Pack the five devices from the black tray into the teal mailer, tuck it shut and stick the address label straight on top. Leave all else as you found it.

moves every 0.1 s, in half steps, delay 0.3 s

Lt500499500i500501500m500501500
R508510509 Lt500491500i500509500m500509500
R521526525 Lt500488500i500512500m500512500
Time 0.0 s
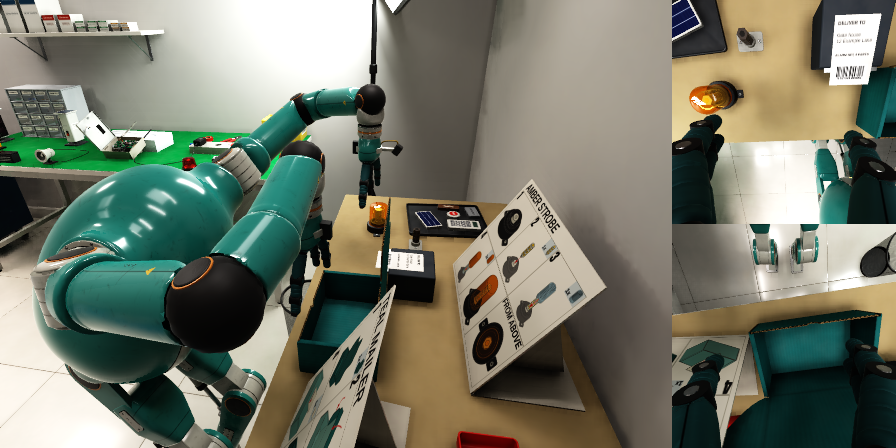C529 R489610395499600500527500596126t500425646i512574647m488574647e473561324 L521601485500600500473500404126t500575645i512426647m488426647e476561543

R537544543500498500500 Lt500489500i500511500m500511500
R550556556 Lt500492500i500511500m500511500
R547564553 Lt500493500i500511500m500511500
R536570542 Lt500494500i500511500m500511500
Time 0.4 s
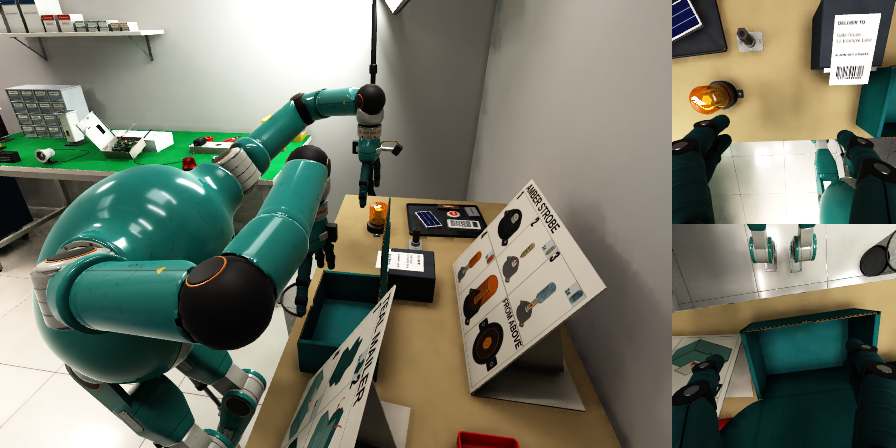C529 R492614399499600500526500596126t500425646i512574647m488574647e475563326 L521601485500600500473500404112t500565646i512436647m488436647e476561543

R523570526 Lt500494500i500511500m500511500
R513570513501498498500e510532513 Lt500494500i500511500m500511500
R504554514 Lt500493500i500504500m500504500
R499530520501500498500 Lt500492500i500504500m500504500
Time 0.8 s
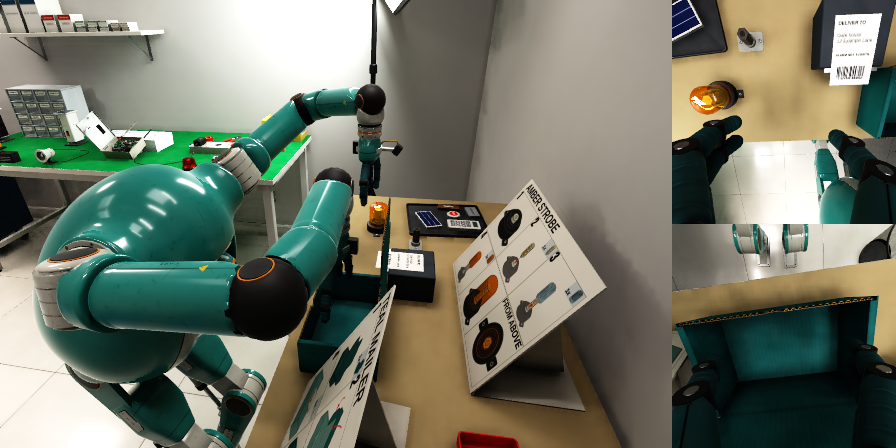C529 R501628409499600499526501597126t500425646i512574647m488574647e482571337 L521602485500600500473500404091t500557646i512448647m488448647e476561543

R497512526 Lt500491500i500504500m500504500
R493504528 Lt500502500i500501500m500501500
R487500526 Lt500496499i500506499m500506499
R480500522 Lt500499500i500502500m500502500
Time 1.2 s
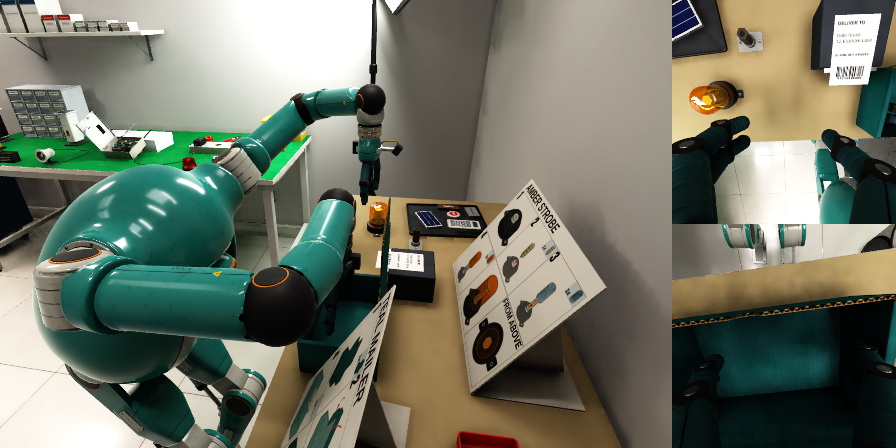C529 R502638413500600500525500597126t500425646i512574647m488574647e484577341 L521601485500600500473500404076t500549646i512456647m488456647e476561543

R471500517 Lt500496500i500501500m500501500
R462498513i500502499 Lt500496500
R460498509 Lt500493499i500505499m500505499
R462500508 Lt500498500i500499500m500499500
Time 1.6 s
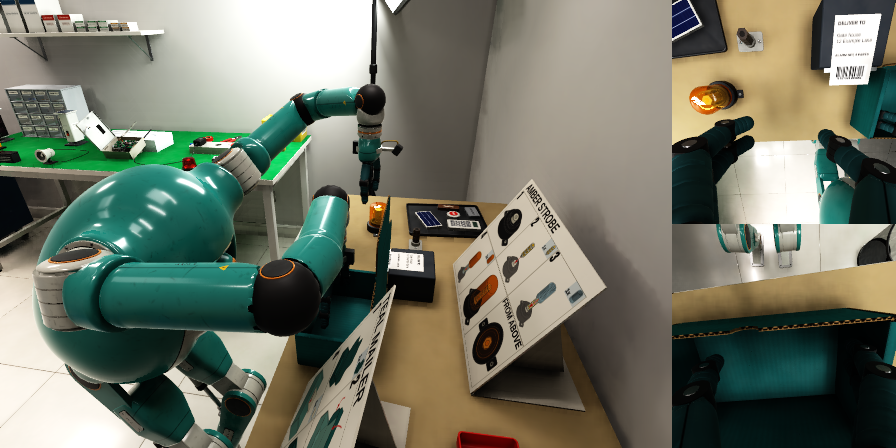C529 R497639419500600500525500597126t500425646i512573647m488574647e485577346 L521601485500600500473500404068t500545646i512460647m488460647e476561543

R468500510i500502499 Li500499500m500499500
R474500513i500501500
R477500515
R479500514
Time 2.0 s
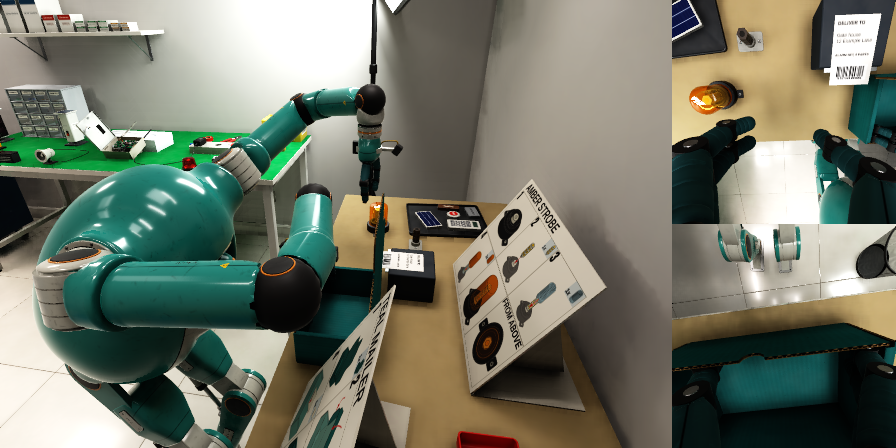C529 R489638421500600500525500597126t500425646i512574646m488574647e485577347 L521601485500600500473500404064t500542646i512460647m488460647e476561543

R488490506
R499472494
R504448488e492462488
R503426487i500499500e490452490
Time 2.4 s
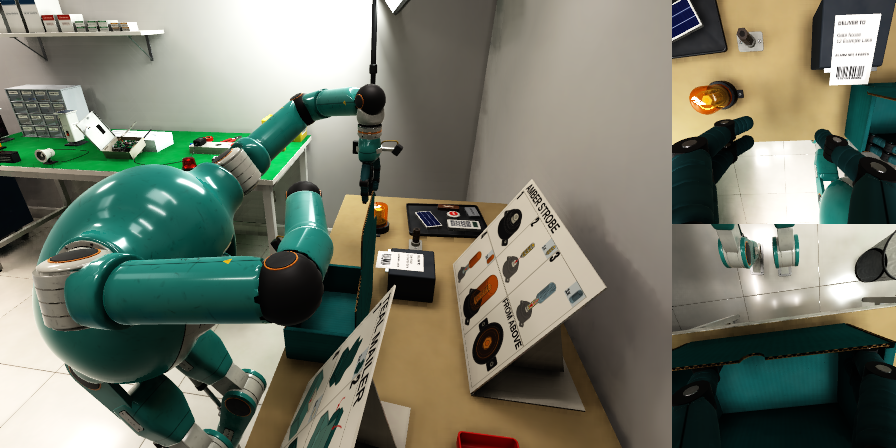C529 R485638423500600500525500597126t500425646i512574647m488574647e486576349 L521602485500600500473500404066t500542646i512459647m488459647e476561543

R494424472e484456472
R487438443
R480458420
R475480407
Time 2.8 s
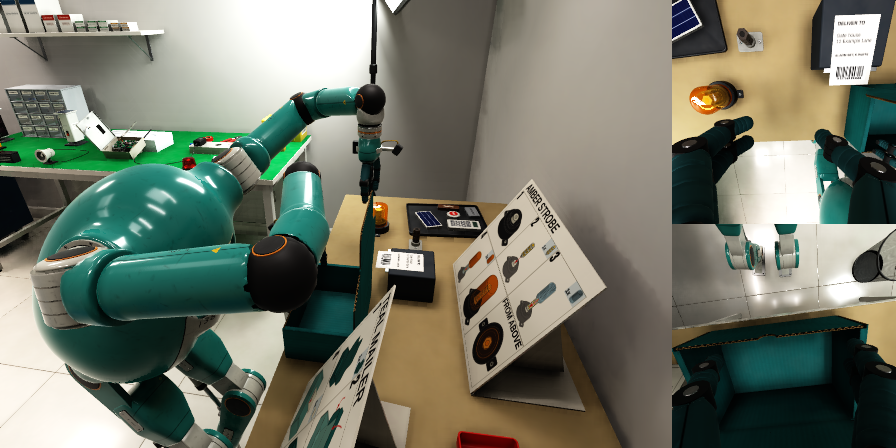C529 R486625421500600500525500597126t500425646i512574647m488574647e484570347 L521602485500600500473500404066t500542646i512459647m488459647e475560543

R473492403
R474496402497500500500
R472496401
R471496402e428498408
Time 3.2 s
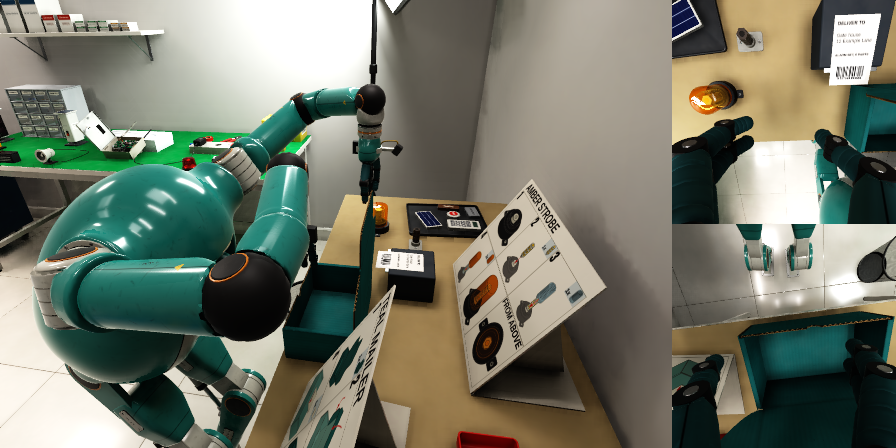C529 R480617400500600501525499597126t500425646i512574647m488574647e476566326 L521602485500600500473500404066t500542646i512459647m488459647e476560543

R473494403
R474494402
R472494401
R471494399
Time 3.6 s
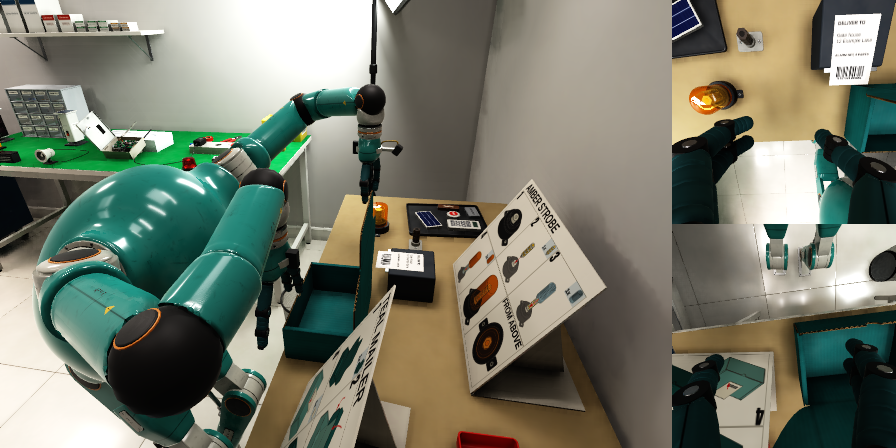C529 R474617381500600500525500597126t500425646i512574647m488574647e465566311 L521602485500600500473500404066t500542646i512459647m488459647e476561543

R471494402
R473496403e372490455
R473494403
R471494402
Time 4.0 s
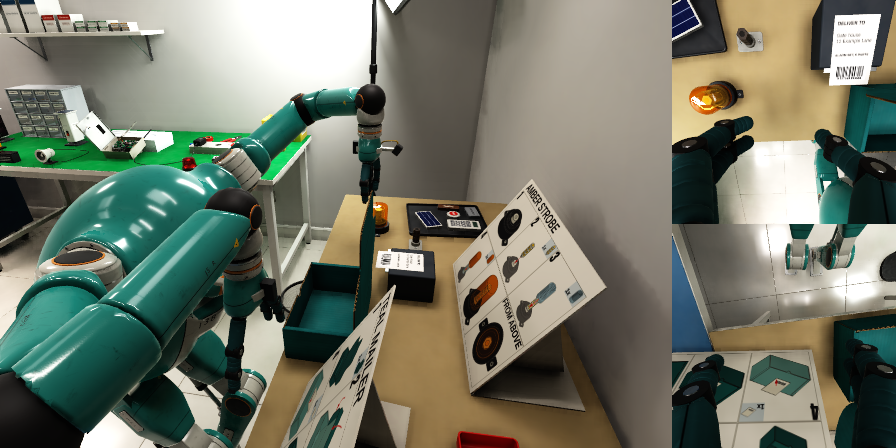C529 R467615357500600501525499597126t500425646i512574647m488574647e435567290 L521601485500600500473500404066t500542646i512459647m488459647e476561543

R472494401
R472494401
R472494401
R473494403
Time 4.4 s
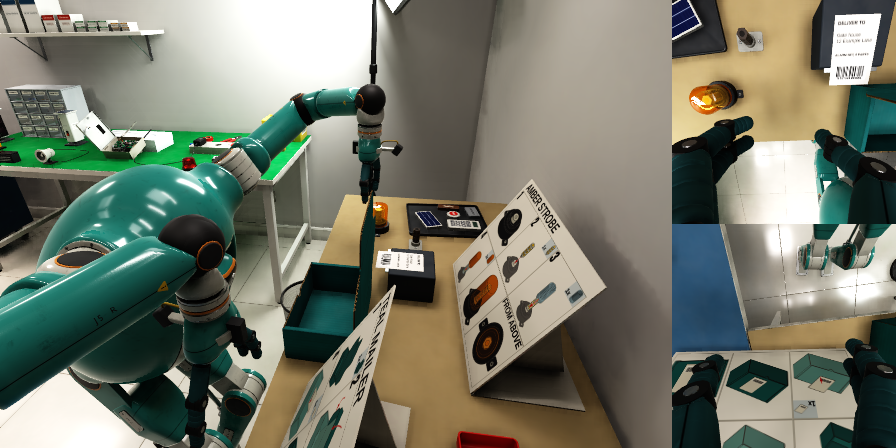C529 R461614338500600501525499597126t500425646i512574647m488574647e412565286 L521602485500600500473500404066t500542646i512459647m488459647e476561543

R475494416
R482496434
R490498458e479502506
R495500483
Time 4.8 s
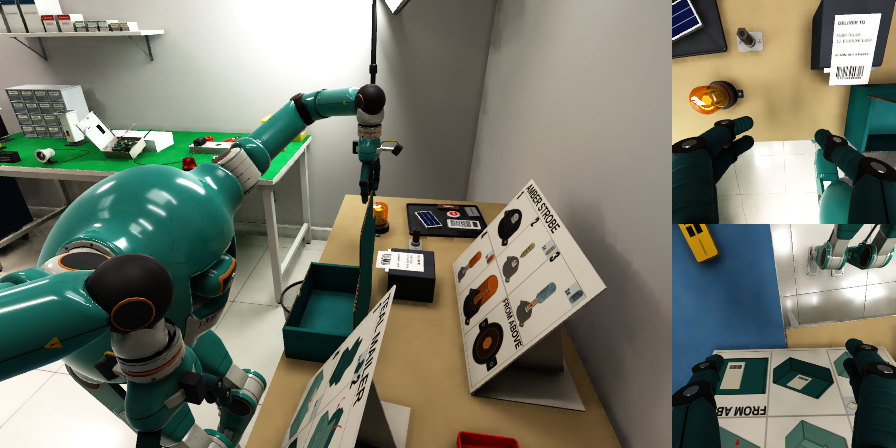C529 R455613316501600501525499597126t500425646i512574647m488574647e387561289 L521601485500600500473500404066t500542646i512459647m488459647e476561543

R500500497499500502500
hold
hold
B500501500
